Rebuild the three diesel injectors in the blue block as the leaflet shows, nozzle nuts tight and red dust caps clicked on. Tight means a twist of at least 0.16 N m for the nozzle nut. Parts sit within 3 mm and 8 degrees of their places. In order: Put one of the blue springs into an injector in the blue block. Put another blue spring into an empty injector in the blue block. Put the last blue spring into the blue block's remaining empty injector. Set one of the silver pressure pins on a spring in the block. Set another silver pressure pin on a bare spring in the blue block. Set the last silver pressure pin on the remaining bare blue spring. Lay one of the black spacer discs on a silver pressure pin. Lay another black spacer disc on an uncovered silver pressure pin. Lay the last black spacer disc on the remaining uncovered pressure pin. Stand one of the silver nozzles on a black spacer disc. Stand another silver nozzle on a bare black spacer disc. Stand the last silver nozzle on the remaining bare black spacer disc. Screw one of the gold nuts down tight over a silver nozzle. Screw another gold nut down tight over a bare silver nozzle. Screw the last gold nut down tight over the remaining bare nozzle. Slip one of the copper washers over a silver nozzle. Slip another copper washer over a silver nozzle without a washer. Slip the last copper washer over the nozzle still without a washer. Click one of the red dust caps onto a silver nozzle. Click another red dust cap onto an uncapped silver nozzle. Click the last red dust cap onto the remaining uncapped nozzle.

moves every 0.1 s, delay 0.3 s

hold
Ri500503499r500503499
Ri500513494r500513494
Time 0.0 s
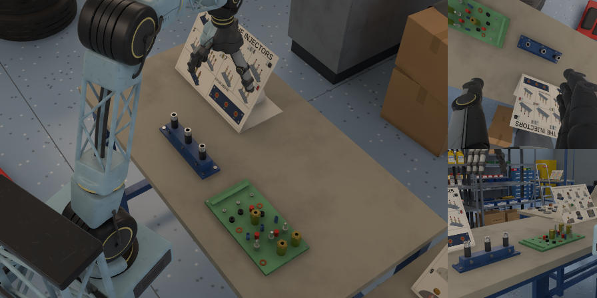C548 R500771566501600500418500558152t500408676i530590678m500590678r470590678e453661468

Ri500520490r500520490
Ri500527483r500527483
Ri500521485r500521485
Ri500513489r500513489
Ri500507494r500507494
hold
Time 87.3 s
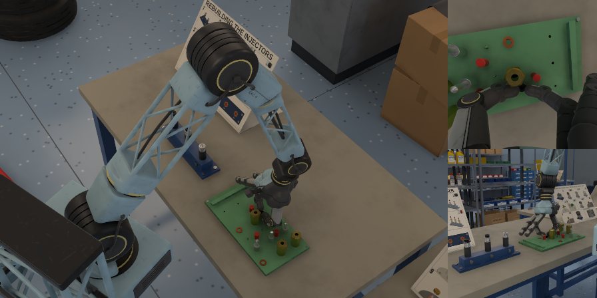C548 R531854503476597504464488593009t500482659i530622659m500514661r470623658e501684474

Ri500492505r500492505
Ri500493504r500492505
R500498500t500504498m500495497r500492505
R500486501t500505498i500493504m500493497r500492504
R499470501i500492504r500492504
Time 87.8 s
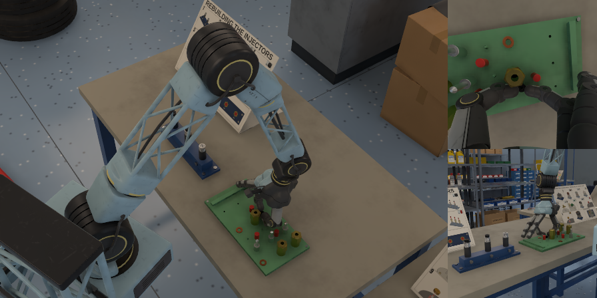C548 R531854503476597504464488593009t500481658i530610669m500514660r470611668e501684474

R498453502t500505497i500492504m500492496r500493504
R497443503i500494503r500495503
R495439506t500506497i500496502
R492439509500502501500r500498501
R487441514500507501500
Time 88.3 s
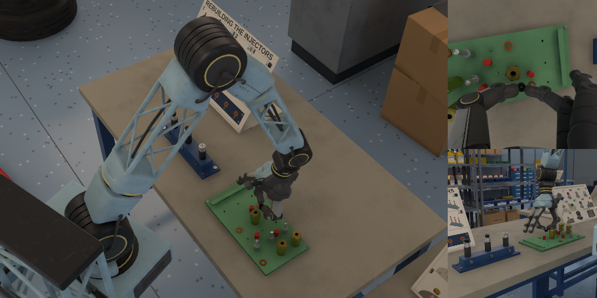C548 R531843503477597504464488593009t500482658i530599674m500514660r470598674e493677470

R482445520500511501500
R473456530500513501500
R466470538500513501500
R461489543500513501500
R459504545500513501500
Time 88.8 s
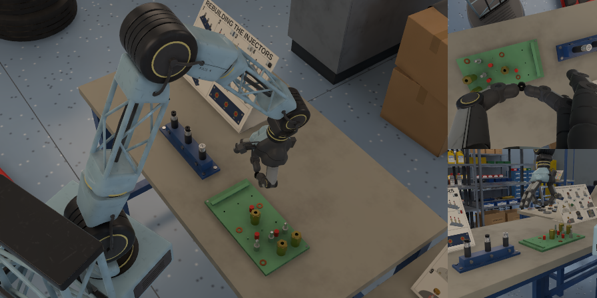C548 R525811509478597506472487595008t500482658i530595676m500513660r470595676e469664462

R459515545500513501500
R460520544500513501500
R460522543500513500500
R461524542501513500500
R466529537501511500500
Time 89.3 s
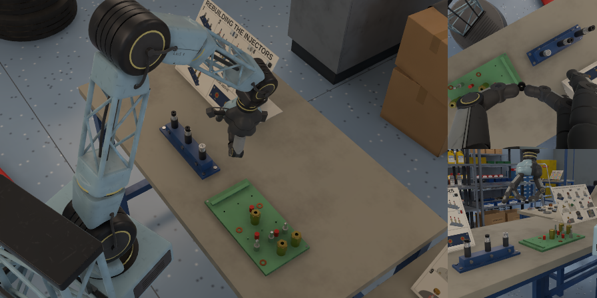C548 R505807531479597511496488599008t500482658i530595676m500513660r470595676e459662464

R473534529501509500500
R484533518501505500500e509511527
R492527508
R498518502
R500510500
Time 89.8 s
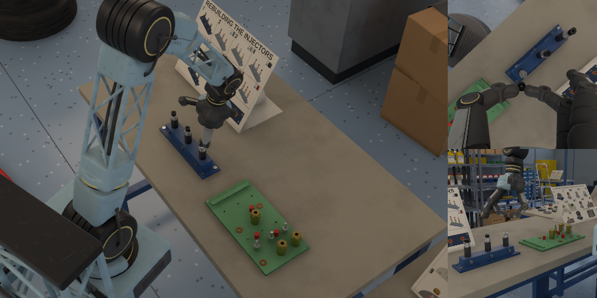C548 R487821552482597515517488598008t500482658i530595676m500513660r470595676e461666477

R500504500
hold
hold
hold
hold
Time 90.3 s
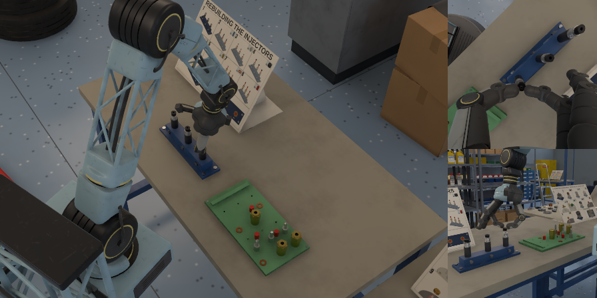C548 R485829554482597516518488598008t500482658i530595676m500513660r470595676e464669483

R500500500499501499500
R501501499495501496500
R500502499494500496500
R500504500
R501504500
R501505500
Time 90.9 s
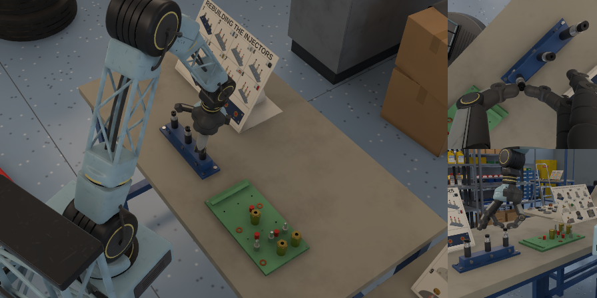C548 R485830553485598512519491598008t500482658i530595676m500513660r470595676e463669485

R499506500
R500505500500500499500
R500500500500500500500
hold
R500499500
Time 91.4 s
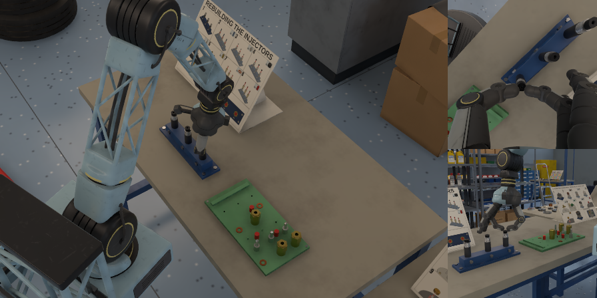C548 R485832554486598510518492598008t500482658i530595676m500514660r470595676e462670487

hold
hold
hold
R500500500500499500500t500505497m500493497r500499500
Rt500502499m500497499
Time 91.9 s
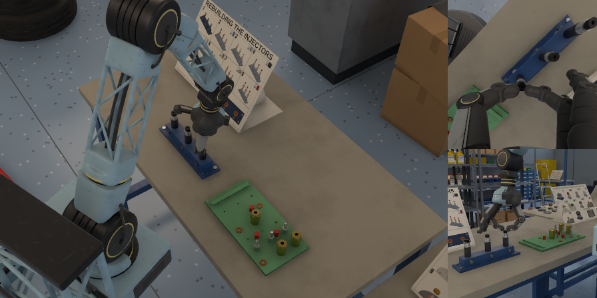C548 R485832554486598510518492598008t500482658i530595676m500514660r470595676e462670487

R500500500500498500500t500499500m500500499r500501500
Rm500501500r500501500
R500500500500498500500
R501498499t500498500i500504498m500503500r500503498
R502489496500498499500t500496500i500516491m500505500r500516491
R505481489500497499500t500497500i500517491r500520488
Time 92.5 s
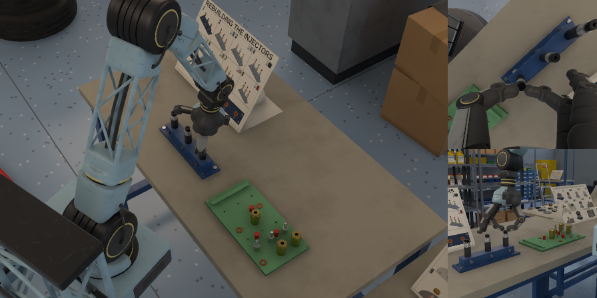C548 R485832554486598510516492598009t500482658i530595676m500514660r470596676e463670487

R513487473500492499500i500516490r500516490
R522499457500487498500i500514489r500514490
R526507449500485497500i500511491r500510492
R525507448500485497500i500508493r500507494
R525507449499485497500
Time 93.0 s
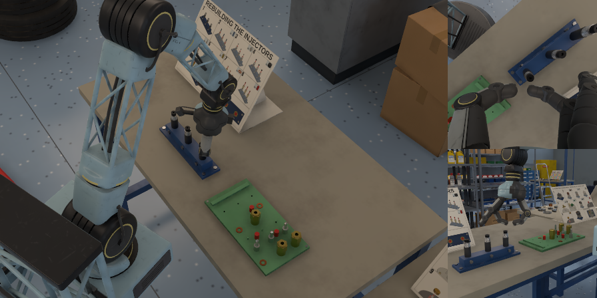C548 R488827548487599509509492599017t500479658i530613667m500519660r470614666e461667481

R527508449499485497500r500504496
R526508448499485497500i500501499
R526507448500485497500r500505496
R526507448500485497500
R526508448500485497500r500503497
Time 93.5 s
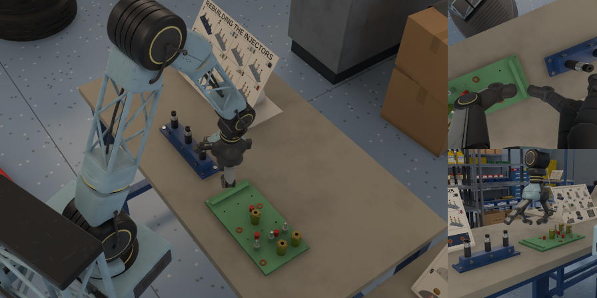C548 R503831519490599506478492597017t500478658i530624657m500519660r470621660e466665471

R525508449500485497500
R525508450501485496500
R524507452501486497500
R522507456500487497500
R517508466500492498500
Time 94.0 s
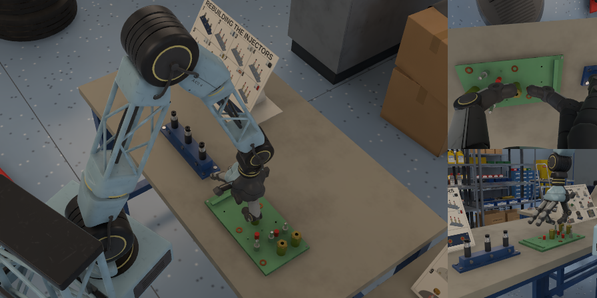C548 R517835491493600505452492587017t500478658i530624657m500519660r470625656e473665460

R510510478
R506509489
R502506496
hold
R500501500
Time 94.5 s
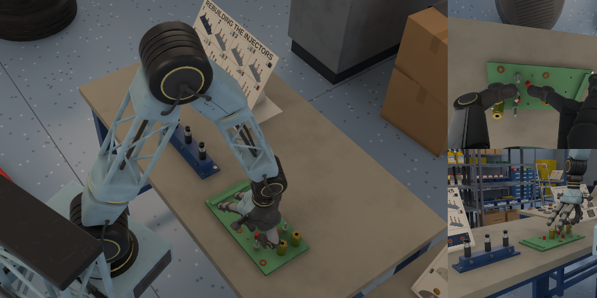C548 R526840473495600506439492578017t500478658i530624657m500519660r470625656e480667450

hold
hold
hold
R500506500
R501513500
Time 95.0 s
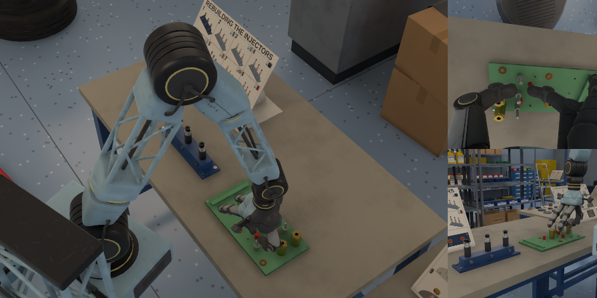C548 R526841473496600506439493579017t500478658i530624657m500519660r470625656e482668450

R501516500
R500514500
R499511500
R500508500
hold
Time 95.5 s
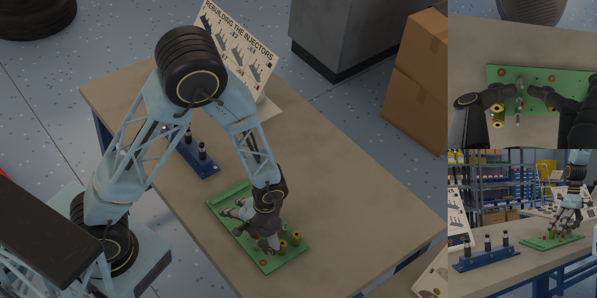C548 R526846473496600506439493579017t500478658i530624657m500519660r470625656e487670451

R500501500
hold
hold
hold
hold
hold
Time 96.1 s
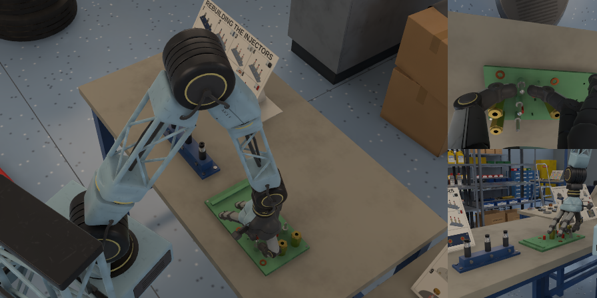C548 R526849473496600506439493579017t500478658i530624657m500519660r470625656e491672452

R499501500t500504500m500496500
Rt500505500m500495500
R499500500m500495500
Rt500504500m500495500
Rt500503500m500495500
Rt500499500m500499500
Rt500500499i500499502m500497498r500498502
